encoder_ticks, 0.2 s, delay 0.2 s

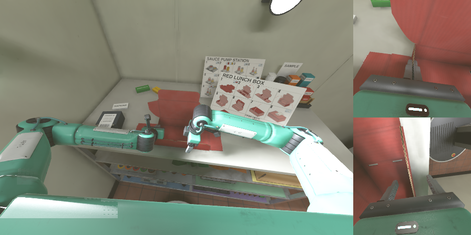R joints 62 31 -76 119 -110 90 -4, 448 -39 63, 1 19 -98, -100 4 0, 80. L joints 67 43 -102 125 3 -78 96, 558 138 46, 82 -5 -56, -7 -100 0, 2. Torso joints 689. Base. Head 3 47. Camera 130 5 599, 68 4 -74, 5 -100 0
2756,2399,1185,3402,791,3069,2000,80,2812,2538,892,3475,2083,1158,3136,2,689,0,0,2048,2083,2587

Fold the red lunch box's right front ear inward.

2798,2456,1205,3452,864,3092,1822,80,2810,2533,889,3457,2096,1168,3132,0,688,0,0,2048,2083,2587
